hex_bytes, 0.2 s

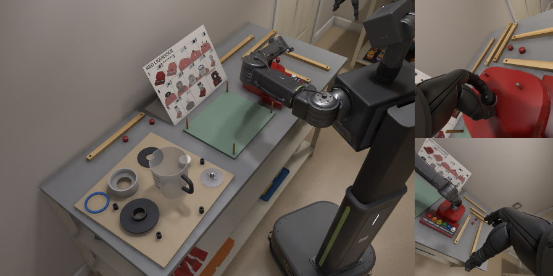R 542 765 1360, 0 100 0, -69 0 72, 81, tips 13 -10 103, 18 89 104, 3 90 105, -11 90 102, -24 88 86. L 262 1090 1449, -1 100 0, 44 0 -90, 37, tips 13 -15 104, 20 -64 105, 5 -64 105, -8 -33 55, -18 -33 50. Base. Camera 2051, -1 74 67, 100 1 0

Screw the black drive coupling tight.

8008008008008008000008008008008008008008008008008008008008008008007FA8008017FB8068029DC8087C980D802846800803847800800800800800800800800800800
